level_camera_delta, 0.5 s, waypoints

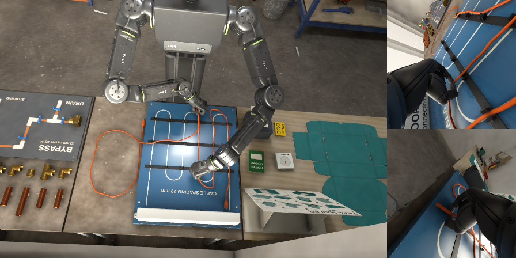R 125 1116 663, -1 97 -23, 100 0 -3, 0, tips 15 31 91, 16 44 92, 6 38 55, -8 35 49, -19 35 44. L 112 1102 341, -1 97 -25, 100 0 -3, 0, tips 14 -32 91, 16 -45 92, 6 -37 55, -8 -35 49, -18 -34 44. Base. Camera 1137, 8 89 46, 100 -9 0

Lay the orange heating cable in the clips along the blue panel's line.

R507503500t501507496i501494496m500500499r500501499l501499500 L494518501500500500500t501494497i501505497m500500500l501499499 B500500500
